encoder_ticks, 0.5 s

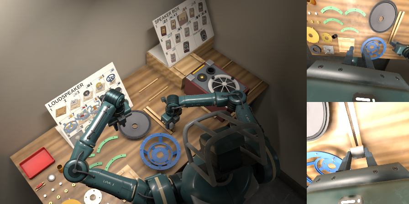R joints 86 14 -96 83 -93 82 46, 479 -12 63, 1 1 -100, 40 -92 0, 39. L joints 115 57 -87 105 110 -109 -114, 409 271 311, 1 0 -100, 25 -97 0, 26. Torso joints 379. Base. Camera -285 357 1430, 55 -20 -81, -34 -94 0
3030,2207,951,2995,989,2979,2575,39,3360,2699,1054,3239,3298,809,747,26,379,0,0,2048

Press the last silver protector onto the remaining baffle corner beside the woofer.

3079,2214,986,3008,1031,3030,2575,0,3360,2699,1054,3239,3298,809,747,26,379,0,0,2048
